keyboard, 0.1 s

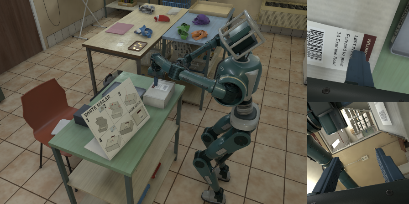R 160 946 1591, -50 4 -87, 20 98 -7, 60. L 19 1015 1543, -1 100 -1, -93 0 37, 0. Base. Camera 1964, 0 61 79, 100 0 0

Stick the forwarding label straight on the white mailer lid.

R> d1 r1 w1 L> d7 r4 s2
